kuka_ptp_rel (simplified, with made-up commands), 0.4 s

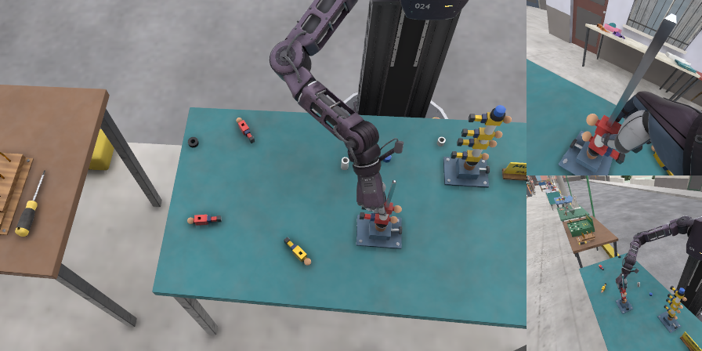R joints 59 43 -71 92 46 -51 64, 585 -116 170, 2 34 -94, 100 -5 0, 8, tips 13 25 104, 13 53 106, 6 37 53, -9 36 47, -18 35 43. Torso joints 685. Base. Camera 1122 -274 1394, -45 -11 -89, -7 99 -8

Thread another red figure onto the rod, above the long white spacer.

PTP_REL {A1 0.15, A2 0.13, A3 0.09, A4 0.47, A5 0.04, A6 -0.39, A7 0.18}
GRIP(13.6)
SET_thumb({thumb_x -1.4, thumb_y -18.3, thumb_z 3.9})
SET_index({index_x -2.2, index_y 19.3, index_z 4.5})
